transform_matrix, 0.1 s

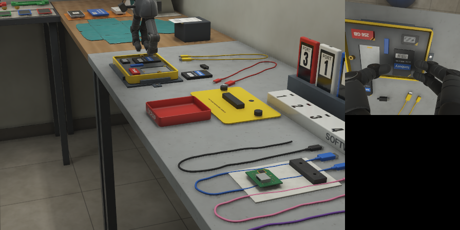R 637 -482 906, -1 0 -100, 68 73 -1, 53, tips 0 -38 162, 15 37 164, -15 37 164. Base. Camera -636 -1196 1278, 83 41 -37, 44 -90 -1
matrix: -0.732 0.681 -0.011 0.637 0.681 0.732 -0.001 -0.482 0.007 -0.009 -1.000 0.906; gripper: 0.053; thumb: 0.000 -0.038 0.162; index: 0.015 0.037 0.164; middle: -0.015 0.037 0.164
base: 0.000 0.000 0.000

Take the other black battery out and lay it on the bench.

matrix: -0.712 0.702 -0.010 0.637 0.702 0.712 0.004 -0.481 0.010 -0.004 -1.000 0.899; thumb: 0.000 -0.039 0.162; index: 0.015 0.037 0.163; middle: -0.015 0.036 0.164
